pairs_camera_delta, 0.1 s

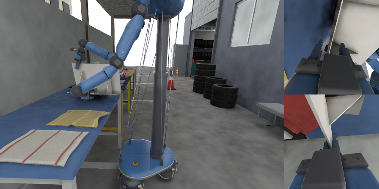R -572 -240 1342, -37 83 41, -9 41 -91, 8. L -403 -7 1206, 8 7 99, 1 -100 6, 56. Base. Camera 1232, 3 -97 -26

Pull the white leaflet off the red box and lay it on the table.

R: position x=+10 y=+2 z=-9 rotation rx=-1.1 ry=+0.1 rz=+0.0 grip=-8 | L: position x=+2 y=+3 z=+15 rotation rx=+0.0 ry=+0.2 rz=+0.4 | base forward=+0 left=+0 turn_left=+0.0
